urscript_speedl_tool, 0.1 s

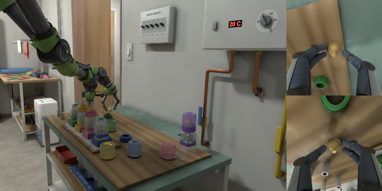R -309 361 1321, 0 100 0, 20 0 -98, 40, tips 0 -29 145, 12 28 147, -12 28 146. L -214 362 1489, 0 100 0, 95 0 30, 39, tips 0 29 145, 12 -28 146, -12 -28 146. Base. Camera 400, 0 18 98, 100 -2 0

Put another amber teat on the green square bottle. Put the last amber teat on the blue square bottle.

speedl(in_tool([-0.003, -0.002, 0.009, 0.00, 0.00, 0.00]), a=5) # right
rq_move(192) # right
set_thumb([0.000, 0.000, 0.000]) # right
set_index([0.000, 0.000, 0.000]) # right
set_middle([0.000, 0.000, 0.000]) # right
speedl(in_tool([0.003, -0.001, 0.008, 0.00, 0.00, 0.00]), a=5) # left
rq_move(192) # left
set_thumb([0.000, 0.000, 0.000]) # left
set_index([0.000, 0.000, 0.000]) # left
set_middle([0.000, 0.000, 0.000]) # left
set_base([0.000, 0.000, 0.00])
